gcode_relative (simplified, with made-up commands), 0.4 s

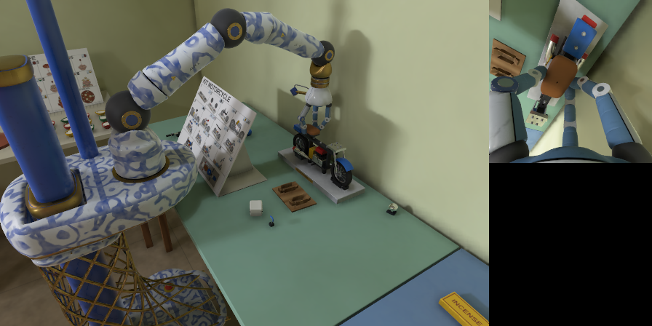R 657 -51 153, 0 -2 -100, 100 -4 0, 25, tips 0 -48 146, 6 2 146, -7 3 146. Base. Camera -49 -832 674, 40 74 -54, 87 -49 -3

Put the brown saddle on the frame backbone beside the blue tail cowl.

G91 G1 X0.2 Y0.5 Z-3.1 A0.0 B0.0 C0.0 S10.1
